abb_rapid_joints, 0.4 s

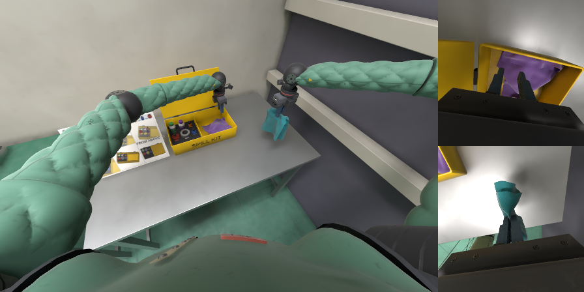R joints 101 63 -114 112 -91 75 -149, 709 -376 247, 0 0 -100, 30 -96 0, 4. L joints 76 10 -91 62 -99 76 -20, 934 -95 123, 2 -7 -100, -96 -29 0, 30. Torso joints 803. Base. Head -5 52. Camera 142 -12 755, 61 -5 -79, -9 -100 0
T_ROB_R: MoveAbsJ [101.0,62.6,-113.7,111.7,-90.8,75.1,-149.0], vmax, fine, tool0;
T_ROB_R: g_MoveTo 3.8;
T_ROB_L: MoveAbsJ [76.3,9.8,-90.7,62.2,-99.4,76.4,-20.0], vmax, fine, tool0;
T_ROB_L: g_MoveTo 30.0;
Set_torso [803.2];
Set_base [0.0,0.0,0.0];
Set_head [-5.2,51.8];

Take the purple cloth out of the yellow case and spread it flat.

T_ROB_R: g_MoveTo 5.8;
T_ROB_L: MoveAbsJ [76.0,9.4,-90.8,61.6,-99.5,76.1,-19.9], vmax, fine, tool0;
Set_base [0.2,-0.1,0.0];
